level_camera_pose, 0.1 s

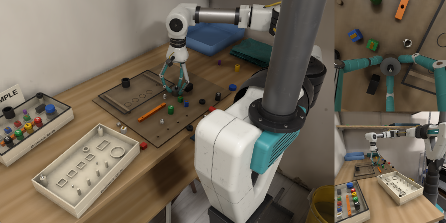R 41 680 959, 0 100 0, -60 0 80, 35, tips 0 -23 199, 21 12 200, -21 12 200. Base. Camera 711, 0 64 77, 100 0 0
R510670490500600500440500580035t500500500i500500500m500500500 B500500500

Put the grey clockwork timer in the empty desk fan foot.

R510669490500600500440500580020t500508498i488493496m512493496
